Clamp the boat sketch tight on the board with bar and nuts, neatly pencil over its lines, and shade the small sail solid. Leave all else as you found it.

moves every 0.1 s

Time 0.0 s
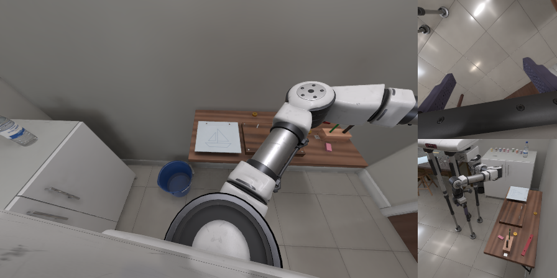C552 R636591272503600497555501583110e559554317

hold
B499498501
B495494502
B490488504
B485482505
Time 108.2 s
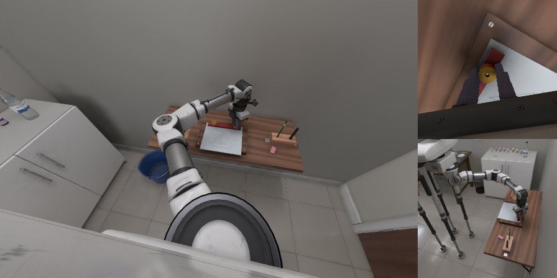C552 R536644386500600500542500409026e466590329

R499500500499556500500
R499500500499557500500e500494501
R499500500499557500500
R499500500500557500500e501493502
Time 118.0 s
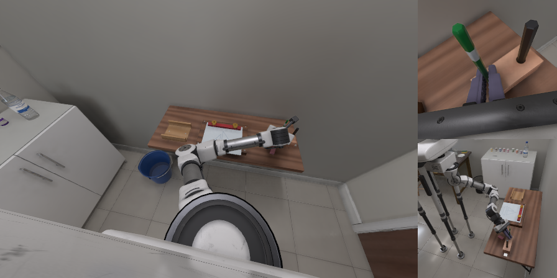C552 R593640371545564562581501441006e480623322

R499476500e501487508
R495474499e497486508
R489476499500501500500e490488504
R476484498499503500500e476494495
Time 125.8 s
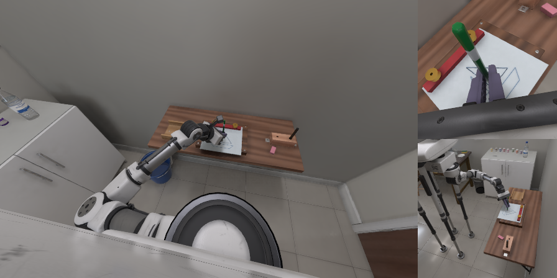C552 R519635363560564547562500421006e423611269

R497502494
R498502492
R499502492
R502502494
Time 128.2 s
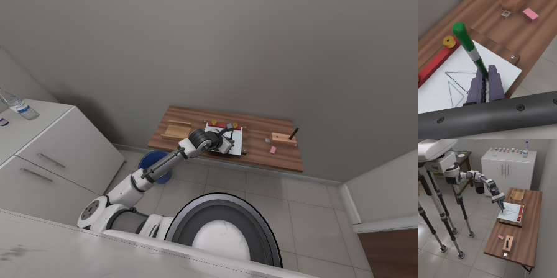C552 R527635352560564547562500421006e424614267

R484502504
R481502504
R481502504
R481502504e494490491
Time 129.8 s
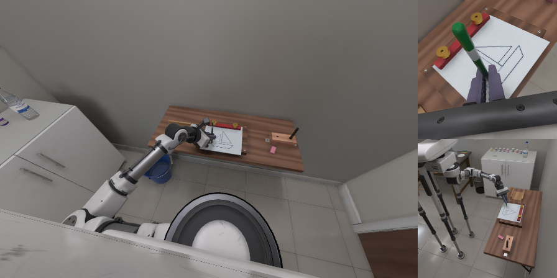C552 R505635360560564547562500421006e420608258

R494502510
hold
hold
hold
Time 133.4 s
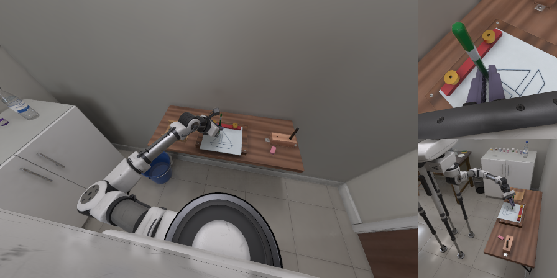C552 R516635374560565547562500421006e424607276

R510502511e505498514
R507502507
R503502501
R500502496
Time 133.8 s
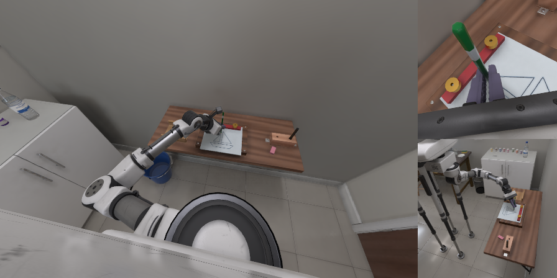C552 R518635376560564548562501421006e425607280

R498502491
R498502489
R498502488
R498502488
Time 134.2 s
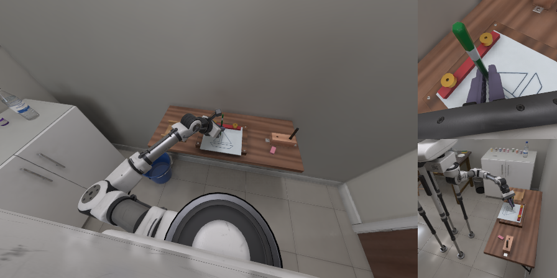C552 R518635372560564548562501421006e424608277

R498502488
R499502488
R498502488
R498502488
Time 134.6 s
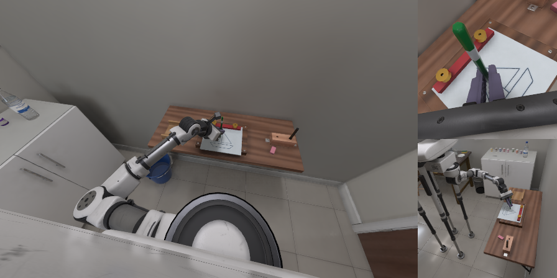C552 R517635368560564548562501421006e423608272

R498502488
R498502488
R499502490
R499502493
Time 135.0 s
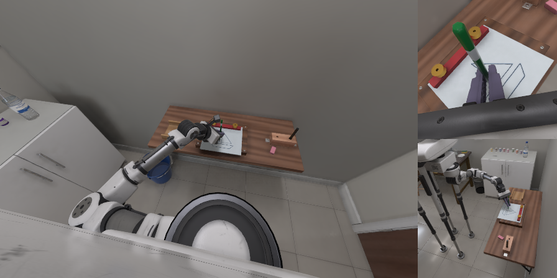C552 R516635364560564548562501422006e422609268

R500500497
R501497500e498494503
R506492507
R512489514
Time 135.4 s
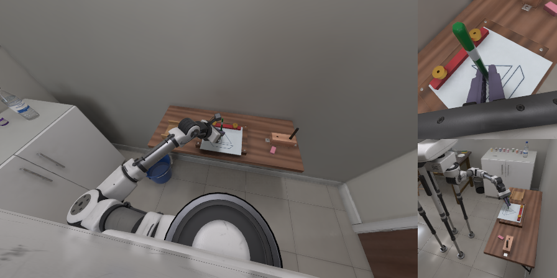C552 R517633365560565547562500421006e422607270

R521491525
R526495533
R525498531
R519500524e513497529
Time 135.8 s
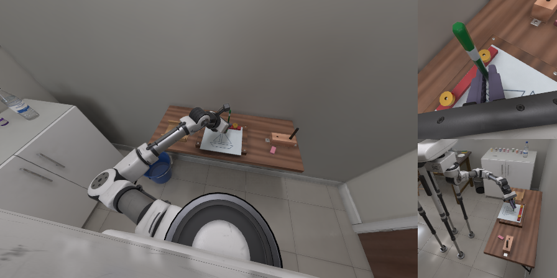C552 R527631377560565547562500421006e427606285

R510500513
hold
hold
hold
hold
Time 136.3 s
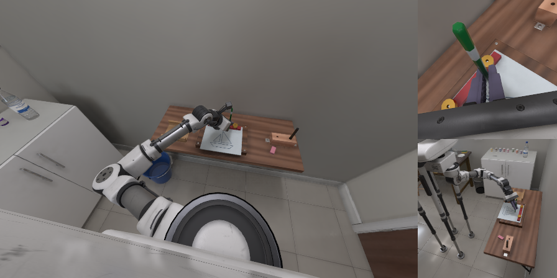C552 R528631379560565547562500421006e429605289

R498501499
R495502498
R491504497
R487505496
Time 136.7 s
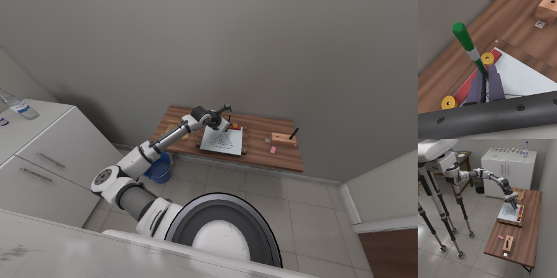C552 R527632378560565547562500421006e428606287

R486505495
R488505495
R491504497
R494504499
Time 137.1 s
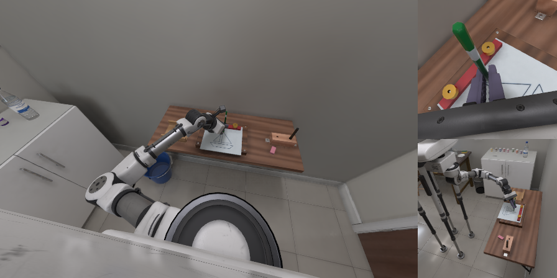C552 R522634377560565547562500421006e426607282

R497504500
R499505499
R500504497
R499502495
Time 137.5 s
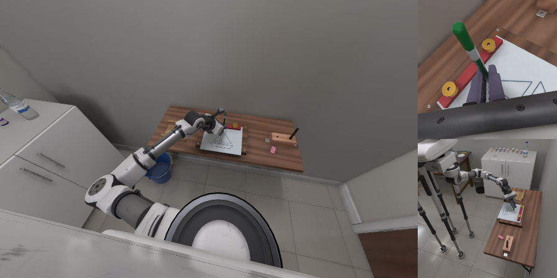C552 R521635376560564548562500421006e426608281

R499502494
R499502494
R499500496
R500497499
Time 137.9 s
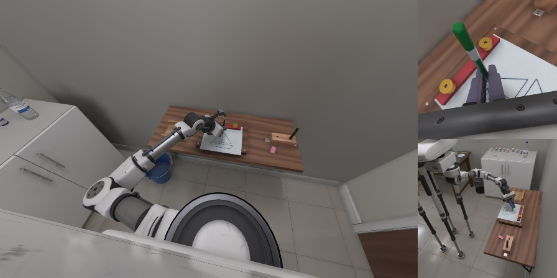C552 R520635374560564548562501421006e426608279

R499497500
R498498499
R496499496
R495500494
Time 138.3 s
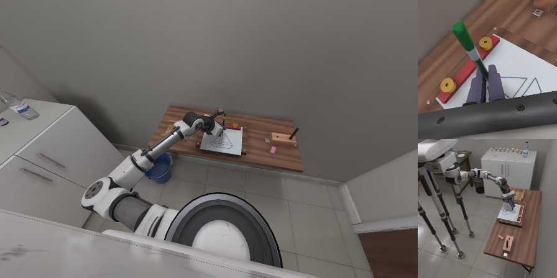C552 R520634373560565547562500421006e425607279

R494500493e496497492
R495500494
R496500496
R498501497
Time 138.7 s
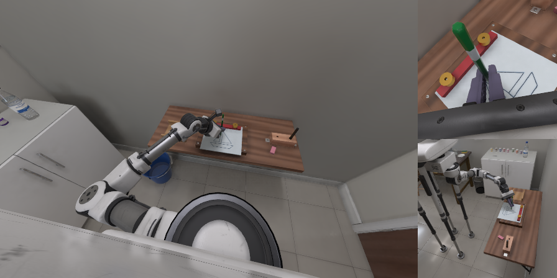C552 R518634371560565547562500421006e424607276

R499503499
R500505499
R500504498
R499502496
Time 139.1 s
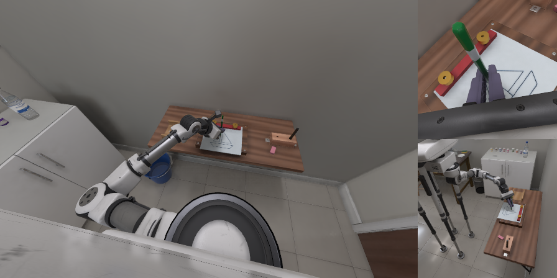C552 R517635371560564548562501421006e424608275

R498502493
R498502490
R498502488
R498502488
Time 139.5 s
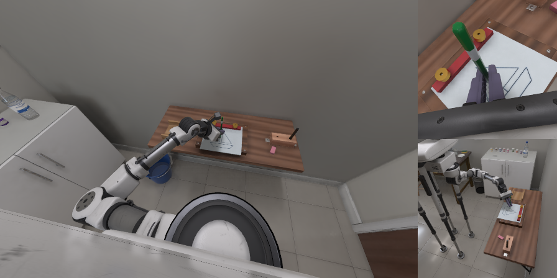C552 R517635367560564548562501421006e423608271

R498502491
R499502494
R500499497
R500497499
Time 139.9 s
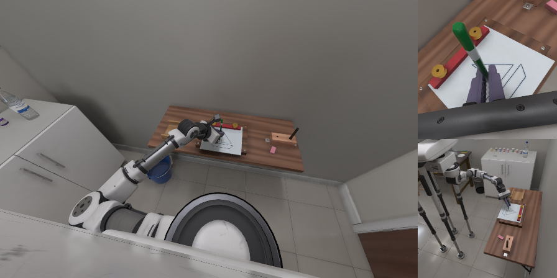C552 R516635364560564548562500421006e422608269

R499497498
R497498495
R495499488
R493500484e495497482
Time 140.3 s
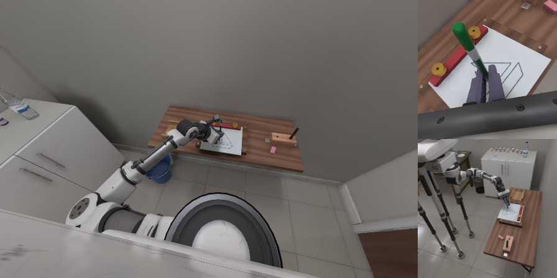C552 R515634362560565547562500421006e422608267

R492500483
R493500484
R495501489
R497502493
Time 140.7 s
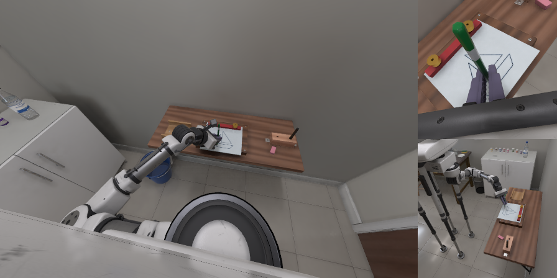C552 R512634356560565547562500421006e420607259

R498503497
R499504499
R499503500
R497502501
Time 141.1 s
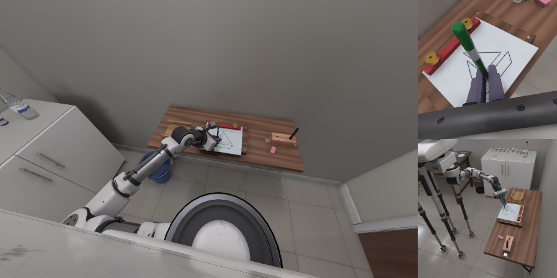C552 R512635355560565547562500421006e420608258

R494502502
R492502502
R493502502
R494502501
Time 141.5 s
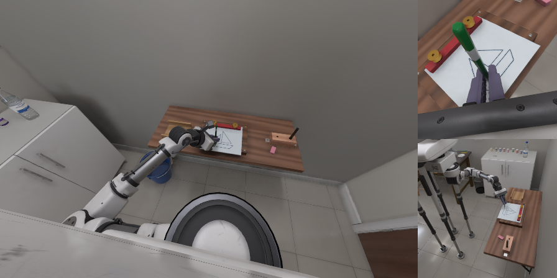C552 R510635356560564547562500421006e420608257

R497500501
R499497502
R503492508
R507489517
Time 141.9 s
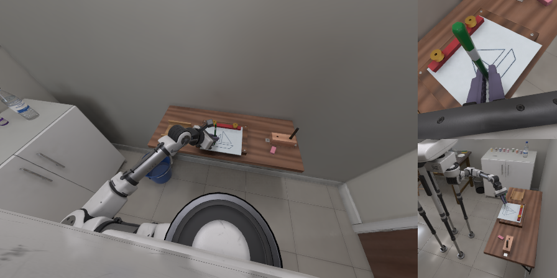C552 R509633357560565547562500421006e420607258

R511491531e504493537
R514495541e508494545
R513498538e509496540
R510499528
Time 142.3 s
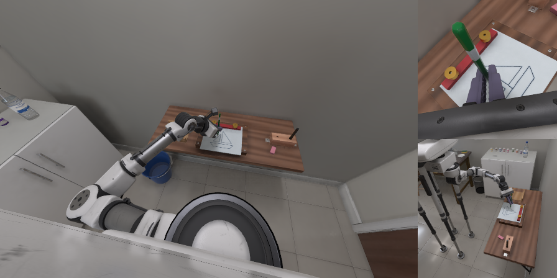C552 R514631371560565547561500421006e422604274

R505500515
hold
R500500501
hold
R501500500
